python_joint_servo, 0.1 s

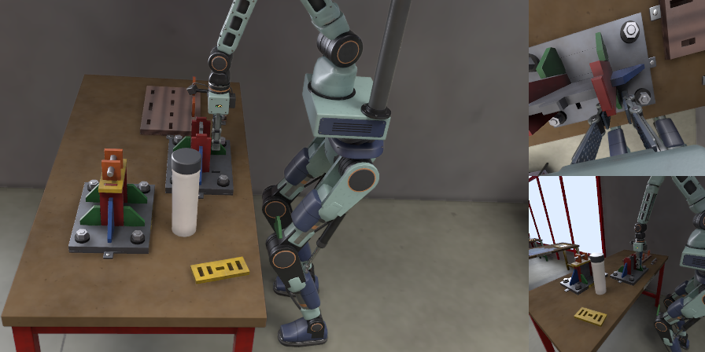R joints -19 33 -11 131 18 18 -9, 379 53 815, -1 -1 -100, 1 -100 1, 24. Torso joints 363. Base. Camera 456 1716 1839, -12 -82 -56, -99 8 10
arm.servo_j([-0.325, 0.583, -0.187, 2.282, 0.321, 0.308, -0.150])
arm.gripper.move(0.024)
torso.move(0.363)
base.move(0.000, 0.000, 0.000)

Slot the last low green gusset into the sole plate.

arm.servo_j([-0.370, 0.508, -0.231, 2.294, 0.291, 0.374, -0.121])
arm.gripper.move(0.060)
